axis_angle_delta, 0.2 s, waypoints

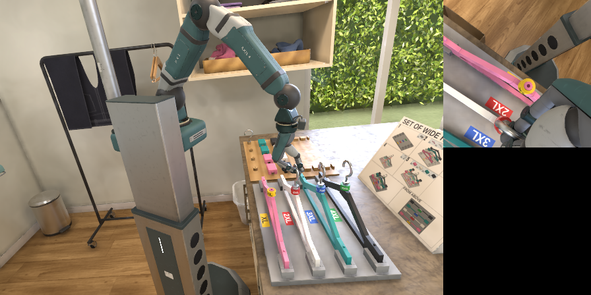R 29 -502 205, 21 -56 -80, -27 75 -60, 0, tips 15 39 124, 22 49 125, 4 48 125. Base. Camera -671 -659 603, 78 48 -39, 48 -87 -10

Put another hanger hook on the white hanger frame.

position: 0.0 0.0 0.0; thumb: 0.0 -0.1 0.0; index: 0.0 0.4 0.0; middle: 0.0 0.5 0.0
